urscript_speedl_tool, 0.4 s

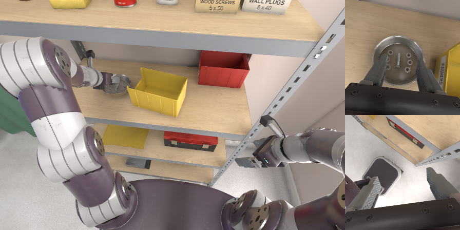R 265 520 219, -25 92 31, 78 0 63, 94. L -291 504 578, 11 69 72, 99 0 -15, 59. Camera 610, 0 81 59, 100 0 0

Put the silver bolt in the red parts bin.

speedl(in_tool([0.000, 0.000, 0.000, 0.00, 0.00, 0.00]), a=5) # right
rq_move(0) # right
speedl(in_tool([-0.041, -0.006, 0.085, -0.03, -0.01, 0.02]), a=5) # left
rq_move(180) # left
